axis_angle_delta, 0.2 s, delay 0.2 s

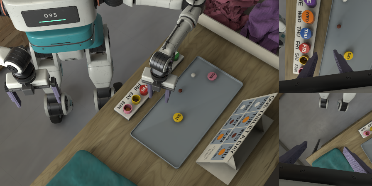R 465 -57 282, 0 0 -100, 0 100 0, 128. L 386 377 69, 0 0 -100, 43 90 -1, 56. Base. Camera 1179 257 1562, -48 3 -88, 11 99 -3

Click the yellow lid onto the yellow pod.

right position: 0.0 0.0 0.0
left position: 6.1 5.6 -2.0; rotation: 0.69 -0.72 -0.04 0.4
base: 0.0 0.0 0.0
